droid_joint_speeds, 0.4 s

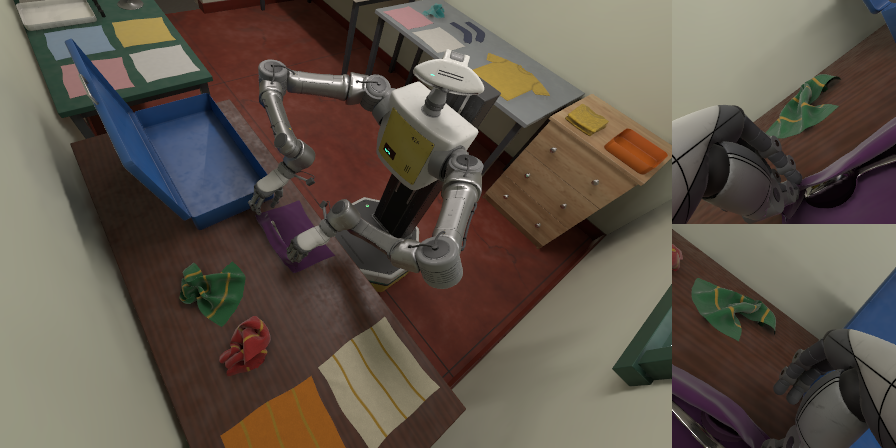R joints 80 54 -71 112 -136 77 -99, 645 -107 867, 21 0 -98, 98 0 21, 44, tips 14 21 134, 25 81 136, 7 81 136, -11 44 71. L joints 89 51 -110 125 16 -75 121, 648 96 828, 34 0 -94, -94 0 -34, 0, tips 19 -50 132, 27 -63 137, 6 -52 132, -11 -46 62. Torso joints 579. Base. Camera 905 474 1776, -40 -36 -84, -81 58 14

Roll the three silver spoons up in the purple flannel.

[0.00, 0.00, 0.00, 0.00, 0.00, 0.00, 0.00, 0.57, 0.000, 0.000, 0.000, 0.000, 0.000, 0.000, 0.000, 0.000, 0.000, 0.000, 0.000, 0.000, 0.00, 0.00, 0.00, 0.00, 0.00, 0.00, 0.00, 0.70, -0.005, 0.039, 0.001, -0.001, -0.026, 0.000, 0.002, -0.031, 0.002, 0.000, 0.005, 0.014, 0.000, 0.000, 0.000, 0.000]
